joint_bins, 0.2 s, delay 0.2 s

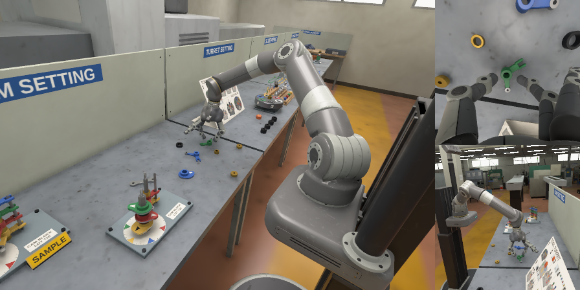R joints 49 59 38 75 -55 66 -43, 666 -296 896, 4 1 -100, 94 34 4, 39, tips 0 -32 176, 30 122 159, 0 30 178, -30 123 159. Torso joints 796. Base. Camera 37 608 1482, 47 -73 -50, -81 -58 9

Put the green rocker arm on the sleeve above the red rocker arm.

127 130 127 127 128 127 128 15 128 128 128 128 128 128 128 130 128 128 128 128 128 128 128 128
